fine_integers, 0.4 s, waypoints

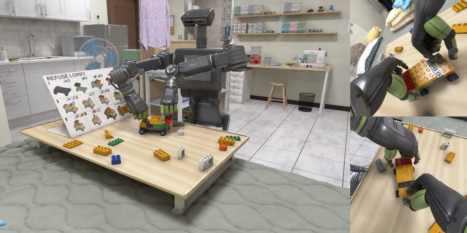R 534 -140 185, -50 -21 -84, 30 87 -39, 7, tips 15 32 124, 15 64 126, 6 44 75, -10 40 66, -21 39 59. L 515 -25 182, 0 1 -100, -98 -18 0, 54, tips 15 0 124, 15 -94 126, 6 -44 67, -10 -40 58, -22 -41 53. Base. Camera 1533 406 529, -89 -34 -29, -36 93 0
53350,-13985,18481,-5507,-25738,4394,717,1511,3188,12424,1501,6448,12634,624,4362,7462,-989,3998,6588,-2123,3938,5941,51540,-2485,18220,-24153,20040,111,5411,1525,29,12443,1531,-9402,12551,618,-4362,6737,-995,-4044,5829,-2213,-4138,5319,0,0,0

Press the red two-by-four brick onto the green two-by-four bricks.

53340,-14078,21204,-5502,-25723,4382,831,1527,3240,12465,1455,6519,12590,597,4358,7490,-994,4005,6672,-2092,3938,6020,51348,-1666,21487,-23976,20254,113,5136,1526,-99,12447,1529,-9219,12555,618,-4332,7358,-996,-4137,6413,-2115,-3851,5797,7,0,3
